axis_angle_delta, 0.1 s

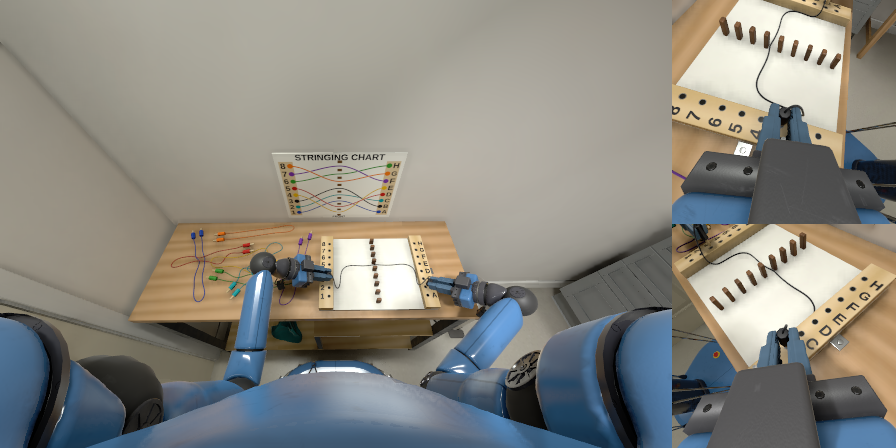R 397 -331 879, 45 68 -57, 83 -56 0, 14. L 433 27 877, 12 -81 -58, -99 -14 0, 14. Base. Camera 105 -1 1597, 60 -1 -80, -1 -100 0

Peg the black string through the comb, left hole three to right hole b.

right position: 0.0 0.0 -0.5; gripper: 0.0
left position: 0.0 0.1 -0.6; rotation: -0.69 0.72 0.03 0.7; gripper: 0.0
base: 0.0 0.0 0.0
